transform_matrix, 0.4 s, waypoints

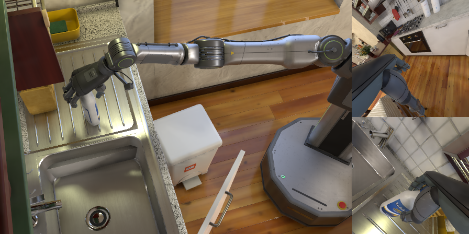R 651 -924 1046, -2 -23 -97, 83 -55 12, 69, tips 18 12 148, 25 100 150, 5 99 149, -15 101 145, -32 100 132. L 444 405 1195, 0 0 -100, -100 0 0, 114, tips 18 13 147, 25 -124 148, 5 -124 149, -15 -125 145, -33 -123 122. Camera 1197 -323 2241, -46 -22 -86, -48 88 4
right matrix: 0.559 0.829 -0.017 0.651 0.803 -0.547 -0.235 -0.924 -0.204 0.118 -0.972 1.046; gripper: 0.069; thumb: 0.018 0.012 0.148; index: 0.025 0.100 0.150; middle: 0.005 0.099 0.149; ring: -0.015 0.101 0.145; little: -0.032 0.100 0.132
left matrix: 0.001 -1.000 -0.001 0.444 -1.000 -0.001 0.001 0.405 -0.001 0.001 -1.000 1.195; gripper: 0.114; thumb: 0.018 0.013 0.147; index: 0.025 -0.124 0.148; middle: 0.005 -0.124 0.149; ring: -0.015 -0.125 0.145; little: -0.033 -0.123 0.122

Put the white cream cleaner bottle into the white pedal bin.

right matrix: 0.560 0.829 -0.017 0.651 0.803 -0.547 -0.234 -0.924 -0.203 0.118 -0.972 1.046; gripper: 0.060; thumb: 0.018 0.017 0.148; index: 0.025 0.096 0.150; middle: 0.005 0.092 0.149; ring: -0.015 0.094 0.145; little: -0.032 0.102 0.130
left matrix: 0.001 -1.000 0.000 0.444 -1.000 -0.001 0.000 0.405 0.000 0.000 -1.000 1.195
